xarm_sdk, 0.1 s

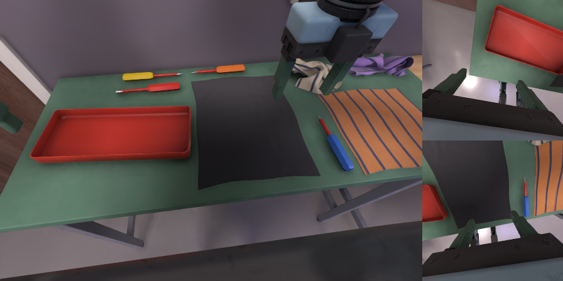R 446 -195 162, 0 0 -100, 0 -100 0, 78. L 415 311 174, 0 0 -100, 0 -100 0, 110. Base. Head -7 56. Camera 214 -9 380, 55 -7 -83, -12 -99 0
right.set_servo_cartesian([446.4, -194.8, 162.3, -179.8, 0.0, 0.0])
right.set_gripper_position(601)
left.set_servo_cartesian([414.7, 311.1, 174.0, 179.9, 0.0, 0.0])
left.set_gripper_position(850)
base.move(0.0, 0.0, 0.0)
head.move(-6.9, 56.1)

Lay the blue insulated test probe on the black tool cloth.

right.set_servo_cartesian([428.3, -227.7, 147.3, -180.3, 0.0, 0.0])
right.set_gripper_position(524)
left.set_servo_cartesian([414.7, 311.0, 174.0, 180.0, 0.0, 0.0])
base.move(-0.2, -0.1, 0.0)
